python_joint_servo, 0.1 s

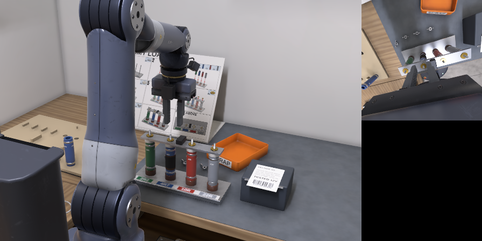R joints -5 15 90 0 75 4, 445 32 189, 0 1 -100, 0 -100 -1, 27. Torso joints 456. Camera -504 -400 652, 84 36 -41, 40 -92 1
arm.servo_j([-0.079, 0.268, 1.564, 0.006, 1.305, 0.072])
arm.gripper.move(0.027)
torso.move(0.456)

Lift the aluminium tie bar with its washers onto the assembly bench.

arm.servo_j([-0.012, 0.226, 1.628, 0.001, 1.287, 0.007])
